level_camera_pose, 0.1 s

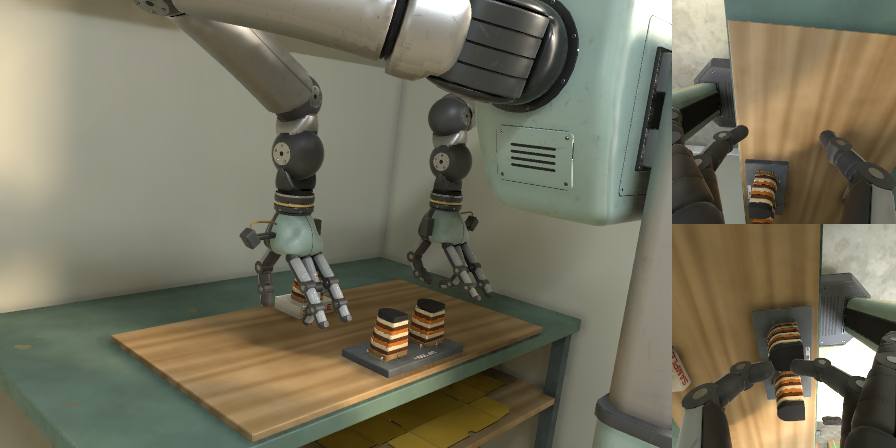R 218 311 1139, 1 100 -1, 70 -1 -71, 16, tips 0 -19 129, 23 101 130, 0 14 131, -23 101 130. L -45 306 922, 1 100 1, -70 0 71, 79, tips 0 49 145, 23 -102 129, 0 -47 147, -23 -102 129. Base. Camera 444, 2 18 98, 100 -10 0
R555578535501600499570499429016t500500500i500500500m500500500r500500500 L489576480501600501430500571079t500500500i500500500m500500500r500500500 B500500500

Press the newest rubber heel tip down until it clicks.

R553580532500600499570499428015t500502499i500501499r500501499 L489576481t500499500i500500501
